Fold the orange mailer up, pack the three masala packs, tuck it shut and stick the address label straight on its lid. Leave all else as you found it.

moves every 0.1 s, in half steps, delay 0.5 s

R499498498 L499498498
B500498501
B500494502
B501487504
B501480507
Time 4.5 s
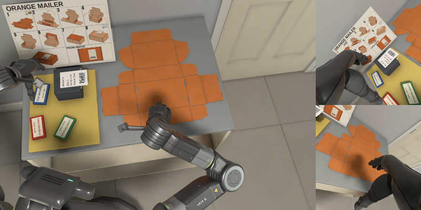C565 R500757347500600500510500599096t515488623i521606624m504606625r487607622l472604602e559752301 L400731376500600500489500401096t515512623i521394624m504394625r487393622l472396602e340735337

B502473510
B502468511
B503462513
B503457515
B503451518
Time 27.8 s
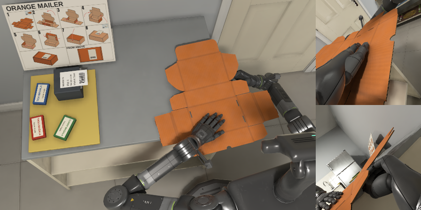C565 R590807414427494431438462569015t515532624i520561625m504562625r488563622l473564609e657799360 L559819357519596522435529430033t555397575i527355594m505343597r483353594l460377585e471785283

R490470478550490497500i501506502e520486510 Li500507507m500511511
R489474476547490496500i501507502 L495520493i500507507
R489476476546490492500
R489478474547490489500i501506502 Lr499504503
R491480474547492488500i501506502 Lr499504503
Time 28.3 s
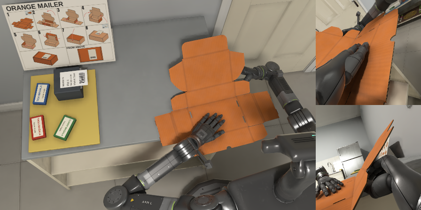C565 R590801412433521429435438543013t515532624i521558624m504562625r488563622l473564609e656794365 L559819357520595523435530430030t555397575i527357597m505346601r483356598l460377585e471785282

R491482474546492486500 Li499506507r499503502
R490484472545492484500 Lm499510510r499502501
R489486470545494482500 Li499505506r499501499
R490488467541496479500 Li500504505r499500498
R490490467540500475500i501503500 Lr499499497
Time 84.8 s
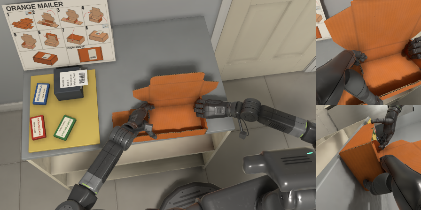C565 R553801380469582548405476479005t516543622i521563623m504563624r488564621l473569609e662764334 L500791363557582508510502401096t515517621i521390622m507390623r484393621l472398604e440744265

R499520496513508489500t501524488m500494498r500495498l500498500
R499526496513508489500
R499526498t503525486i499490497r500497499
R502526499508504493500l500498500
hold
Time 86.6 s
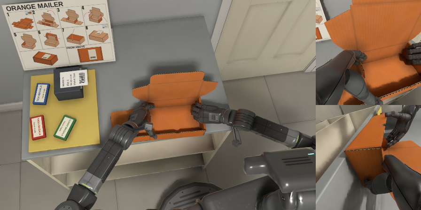C565 R551801378485577562401492486004t515545622i521563623m504564624r487565621l472566610e654773328 L500788362557582507510502401096t515518620i521388621m505388622r485391620l472394601e439743265

R501530497509506490500 L447502459506506523500
R501530497509506490500 L447504459507508525500
R502532499509506490500 L447504459507508525500
R502534499510506492500 L449504459506508523500
R504534501508504493500 L452504462506506521500
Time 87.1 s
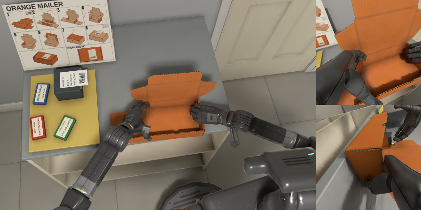C565 R551801378487576563401494487004t515545622i521563623m504564624r487565621l472566609e653774327 L494781358549587508507506400096t515520619i521387620m504386621r488384617l472390598e436736260

L469504477504504516500
hold
hold
hold
hold
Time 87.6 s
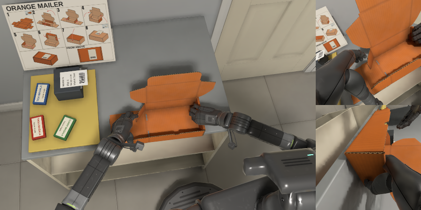C565 R550802378492575566400497491004t514545622i520563623m504564624r487565621l473566609e650776326 L481782347531594511499512401096t515520619i521387620m504386621r488385617l472389598e434726248

hold
hold
R502520499498498494500 Lt500494503i500505503m500506503r500507504l500509506
R495508498492496494500 L501500502t500489505i500510505m500511504r500513504
R494506502494494496500 L504500494500496500500t500489505i500511505m500512503
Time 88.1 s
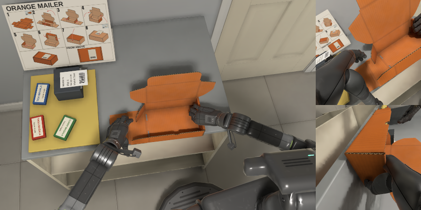C565 R550802378492575566400498491004t514545622i520563623m504564624r487565621l473566609e650777325 L477783344525596512496514401096t515520619i521387620m504386621r488385617l472389598e433723244

R498506507499492496500 L507498485500490500500t500498501i500501500m500499500r500504501l500501500
R503508509501490497500 L512498479500488500500t500488503i500505502m500501501r500502500l500501501
R506508511500490500500 L513498478499488498500t500501500i500503501m500502501
R505508513500490500500 L512500481499488498500t500500501i500501501m500503501
R505508513500490500500 L512500481500488500500t500502500i500501501m500503500
R505508513499490498500 L513500483500488500500
R505508513499490498500 L513498483500488500500
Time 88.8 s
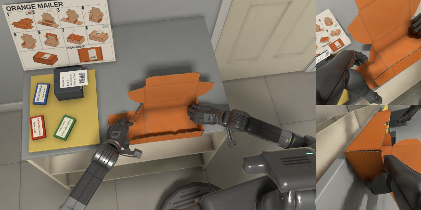C565 R549802378492578562401500487004t514545622i520564624m504564624r487565621l473565609e649775329 L477783343524596513499514401096t515510623i521396624m504397625r488397621l472398604e433722243

Rt503524487 L509498488
R505508507
hold
hold
hold
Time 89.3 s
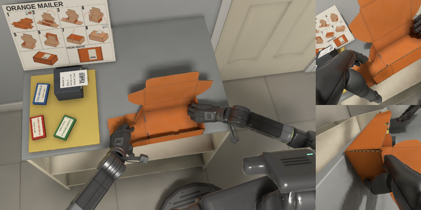C565 R548802380486578561402500478004t515545622i520564624m504564624r487565621l473565609e651771333 L480783337523596516510514402094t515508624i521399626m504398625r488398621l472399604e434719239

hold
hold
hold
R503506501498502501500t501513495i500494499m500497499r500499500 Lt500498500i500501499m500502500r499502500
R500504500496504499500t500501500i500499500m500499500r500499500 Li500501499
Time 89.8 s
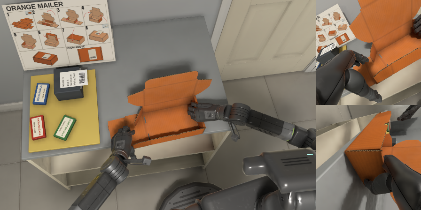C565 R548802380485578561403500476004t514545622i520564624m504564624r487564621l473565609e651770334 L481782336523596516513514402093t515508624i521400626m504399625r488398621l472399604e434718239

R497504497496504499500t500499500i500501500m500501500r500501500l500501500 Li500500499m500502500
R495502498494504500500t500499500i500502500m500502500r500502500l500502500 L503500501
R496502495486502497500t501499499i500503500m500503500r500503500l500503500 L501508502
R497500497478502493500t501498499i500503500m500503500r500503500l500504500 L499516503i500494498l500497498
R496498495474500492500t501484501i500510501m500508501r500509500l500508500 L497520503500502500500t500495501i500493498m500502500l500496498
R495498498472502493500t500476502i500516502m500514501r500512501l500512500 L497520503t499500500m500501500l500498499
R494498496472500493500t500473502i500520501m500516500r500517501l499516500 L496520501498502501500i501497498m500499500l500501501
R495498498472502493500t500480501i500516500m500514500r500514500l499514500 L496520501m500499500l500503502
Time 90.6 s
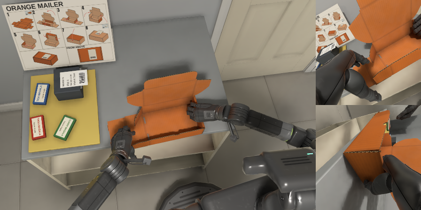C565 R547802379486579559402499478008t514542623i521565624m504565625r487566621l473565609e650771334 L481783336523596516513514402088t515506624i521405627m504401625r487400621l472399604e434718239

R494498496472500493500t501488500i500508500m500507500r500508500 L496520501500502500500t500501500l500503502
R494498496471500491500i500501500m500501500r500501500 L497520503l500503502
R496498495471500491500i500498500m500499500r500499500 L497520503501502502500i500496498
R495498498472502493500i500496500 L497520503501502502500t500499500i500492498
R497500497472502493500t500499500 L496520501t500494501i500495499m500502500
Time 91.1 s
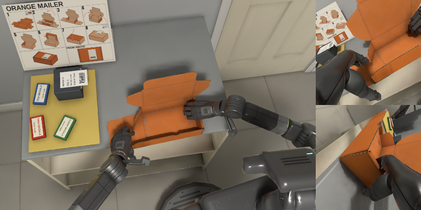C565 R546802378492590542402500479045t514521624i521582626m504580625r487579622l473579609e645769339 L480787336523596516511513402087t515504625i521402627m504402625r487400621l472396603e434720240

R495502498474500492500i500497500 L498518501500502500500t500489502i500499500m500503501
R497516497476500492500 L499512503t500487502i500504501m500504501
R498528501480500492500 Lt500492501i500503501m500502500
R503526501487500494500 Lt500497500
R506526500494500494500i501502500 L502498499t500513498i500498499m500496500
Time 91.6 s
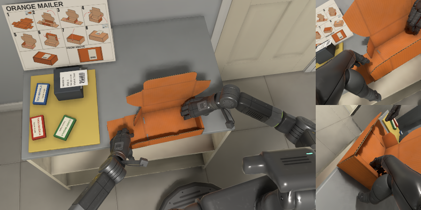C565 R545802376499598518402502479063t515509624i521587625m504586625r487586622l472588609e637766345 L478793337523596516510514401088t515505625i521401626m504401625r487400621l472401605e434723241

Lt500513498i500497499m500496500
Ri501503501 Li500495498
Ri501504501
Rm500502501 L500502506498494501500i500495498
R508526499i501505501 L500508513498480501500
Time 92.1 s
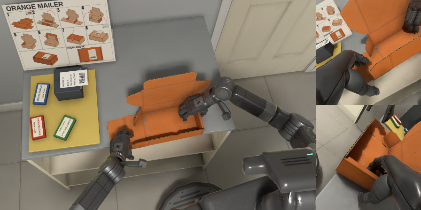C565 R543804375502600501402502479061t515508624i520583625m504585625r487586622l472588609e633765347 L478795337523596515509514401074t515493627i521403627m504404626r487400621l472402605e434724241

R506528500 L500512519500468500500
R506530498i502506501m500502501 L499512522500462500500e507540519
R506532498 L497512522500462500500e508542523
R506534498m500502501 L497512522500462500500
Ri501507500 L497514533498468501500
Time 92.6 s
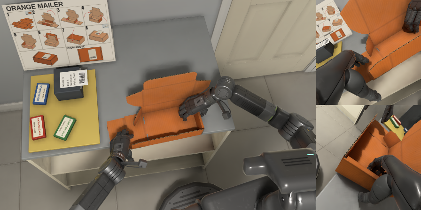C565 R543804375502600501402502479061t515508624i520583625m504585625r487586622l472588609e633765347 L478795337523596515510513401088t515505625i521403627m504401626r487400621l472402605e434724241

L495512553496480499500
Ri501508500 L500510570493492498500
L510508575490498497500
Ri501509500 L526506567490506497500
Rm499503501 L545502554492516501500
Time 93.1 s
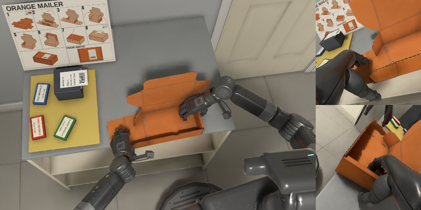C565 R543804375501600500402501479061t515508624i521583625m504585625r487586622l472588609e633766347 L477798341518596521538513408088t515505625i521403627m504401626r487400621l472402605e436734245

Ri501510500m499503502 L560502542492524503500
L569502533491528505500e519518559
Ri501511500 L573502525491524505500i500495499e520516556
L576502517494518506500t503496501m500501500
Rm499504502 L581504513496512506500t503491502i501499500m500502500
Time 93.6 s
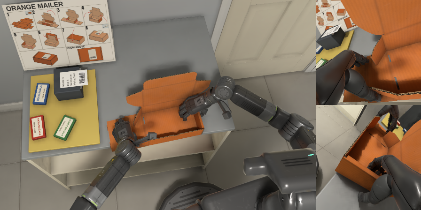C565 R543804375500600500402501479061t515508624i521583625m505585625r487586622l472588609e633766347 L479801355518597517545507411089t514506625i521403627m504401626r487400621l472402605e440746258

Ri501512500 L583506513496510506500t504486502i502504501m500504500
L564506511496508506500t503491501
Ri501512500 L534502507t502497500
Ri501512500 L484498497t501504500i500499500m500499500
Rm498503502 L431492486499500498500t501507499
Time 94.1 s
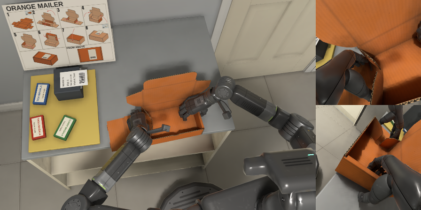C565 R543804375501600501402501479061t515508624i521583625m504585625r487586622l472588609e633766347 L496801362516598507526503404086t511502625i519400626m504401626r487400621l472402605e446752274

R503534497i501512500 L390486478498500494500t500508499i500498499m500498500
Rm498502502 L376484474t500507499i500498499m500498500e441430425
L400486481498500494500t500505499e456438441
L446492492t500507499i501493498m500498500
Ri501513499 L483498500
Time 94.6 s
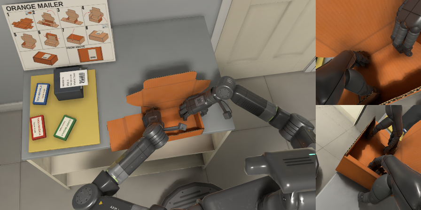C565 R544804375500600501402500479062t515508624i521585626m504587625r487586622l472588609e633766347 L504802363513599504522501402074t515493627i521403627m504405626r487400621l472402605e448754276

hold
hold
Ri501514498m499502501
hold
L497502503
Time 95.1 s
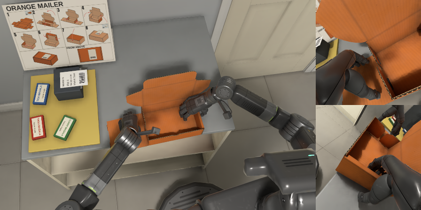C565 R544804375500600501402500479062t515508624i521584626m504586626r487586622l472588609e633766347 L483799358517599504522500402083t515501625i521404627m504402626r487400621l472402605e439743265

Ri501507499 L497504503
Ri501502500
Ri501499500m499504503
Ri500497500
Ri500496501m499505504
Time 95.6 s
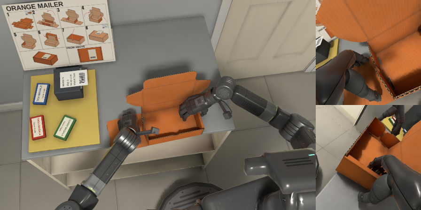C565 R543804375500600501402500478066t515508624i521593625m504585624r487586622l472588609e633766347 L483799358517599503522500402089t515506625i521401626m504401626r487400621l472402605e439743265

Ri500494501 L499500503500504500500t500498500i500497499m500502500r500504500l500503501
Ri500493501m499507504 L494496496503526503500t500493500i500503499m500507500r500510500l500507503
Ri500491501 L488490490504548505500t500489500i500507499m500511500r500513500l500512503
Ri500490501m499509504 L482486485506564506500t500490500m500511500r500513500l500513502
Ri500489501 L482486485506568506500t500490499i500509499m500511499r500513500l500511500
Ri500488501m499510504 L482488485509568507500t500490500i500511500m500512500r500511500
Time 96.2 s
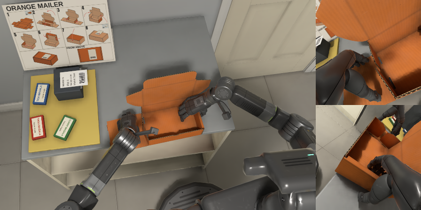C565 R543804375500600501402500479066t515508624i522594624m504583624r487586622l472588609e633766347 L482799358517599503522500402089t515506625i521401626m504401626r487400621l472402605e439743265

Ri500488500m499511504 L485488486507568508500t500490500i500512500m500510500r500505500l499500499
Ri499487500m499512503 L484488485507568508500t500496500i500511500m500505500r500504500l499501500
Rm499513503 L484488485506568506500t500497500i500505500m500503500l500501500
Ri499491500m499514503 L483490483508568506500t500497500i500504500
L484494478508568504500i500501500m500502500
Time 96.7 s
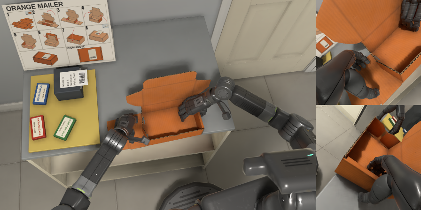C565 R543804375500600501402500479064t515508624i522591625m504582625r487586622l472588609e633766347 L479797354514599501484503401066t515493625i521409625m504415626r487417621l473420610e436735261

Rm499515503 L483506464512564498500t501490498i500505499m500503499
L480518450515556488500t500498500i500501500m500501500
Rm499516503 L477540430518538474500t500501500m500499500
L479560416520522461500
Rm499517502 L478572408522510454500t500502500
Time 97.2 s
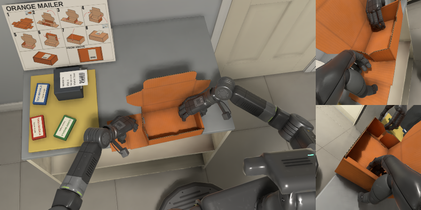C565 R543804375500600501402500479061t515508624i521586625m504582625r487586622l472588609e633766347 L475794350508600502434507425045t515484625i521423625m504424625r487424621l472422609e435732260

L478572410522506454500
Ri500493500m500518502 L478572410522506454500
L484574419522504454500e536582476
Ri500493500 L498574458522494454500e556612491
Rm499518502 L513574502521482457500e574630512
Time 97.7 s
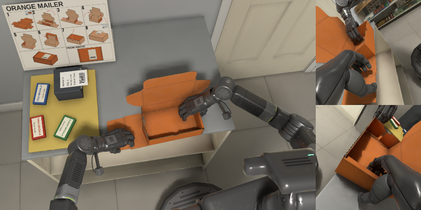C565 R543804375500600501402500479061t515508624i521584625m504583625r487586622l472588609e633766347 L471801336524597510413526458041t515481624i521425625m504425625r487425621l473422609e435734253

Ri500494500m499519502 L522570539520478461500e587628541
L522562550518480466500e588612568
L514544550513490476500e571578581
Rm499520501 L505526545505498485500e546542581
L500514540502502493500e531520580
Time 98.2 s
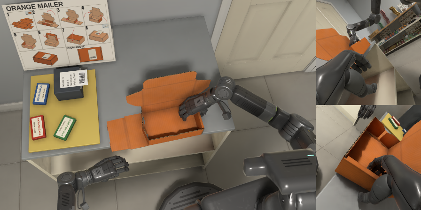C565 R543804375500600501402500479061t515508624i521585625m504584625r487586622l472588609e633766347 L468817317558577527430564468042t515482624i521425625m504425625r487425621l473422609e442749245

L496516537502502495500e531508597
L497512533502504495500e533496616
Rm499519501 L500504523e523492587
Le510492541
L499500504
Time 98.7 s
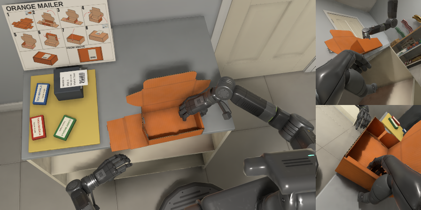C565 R543804375500600501402500479062t515508624i521585625m504584625r487586622l472588609e633766347 L471828326570556544452583471042t515482624i521425625m504425625r487425621l473422609e460771259

Ri499493500
Rm499516502
Rm499515502
Rm499514502 L499494504t500505500i500495500m500495500r500495500l500495500
Rm499513502 L499480504
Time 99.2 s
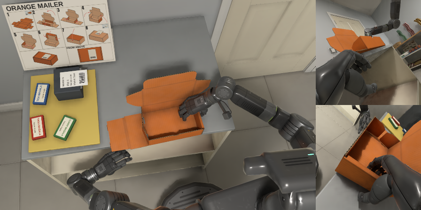C565 R543804375500600501402500479063t515508624i521586625m504587625r487586622l472588609e633766347 L471830332573552544455585473042t515482624i521425625m504425625r487425621l473422609e465771279

L501466502500502500500
Rm499512502 L500458500500502500500i500498500
L501450504500504500500
Rm499511502 L503436508500506500500
Rm500511503 L507426513499510503500
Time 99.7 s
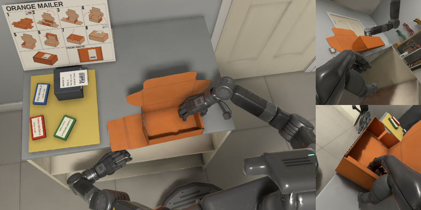C565 R543804375500600501402500479064t515508624i521585625m504589625r487586622l472588609e633766347 L471830332573553543455585473043t515482624i521424625m504424625r487424621l473421609e465771279

Ri500494500m500510503 L509422518497514503500r501499500
Rm500510503 L508422527498516505500
Ri500496500m500510503 L503424537496518508500r500498501
Ri500496501m500509503 L498430547495516510500
Ri500497501 L490434555496516512500
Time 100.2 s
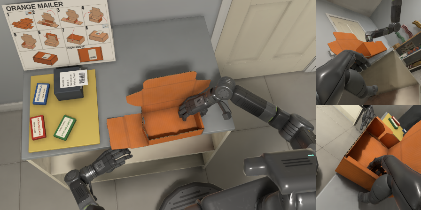C565 R543804375500600501402500479063t515508624i521585625m504588625r487586622l472588609e633766347 L471819332574553541453585475052t515486624i521420625m504420625r487420621l473417609e459771262

L488440555497516514500m500498500r500501500
Ri500498500m500508502 L489438557497514516500m500497500
Ri500499500 L502440554500512517500
Rm499507502 L518438551507506519500
L535442545512502521500e485478505
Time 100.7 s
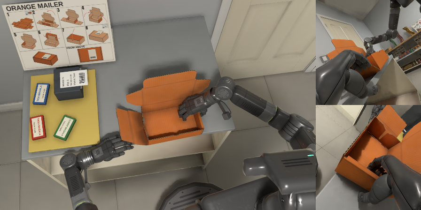C565 R543804375500600501402500479062t515508624i521583625m504588625r487586622l472588609e633766347 L472801338576558530446581479051t515487624i521420625m504421625r488418622l473417609e453764261

Ri499500499 L543448544517498524500e485480495
Rm499506502 L548456545522498526500
Ri500501499 L548468546525496529500
Ri500501500m500505503 L545482543525494529500
Ri500501501m500504503 L539494537524492532500
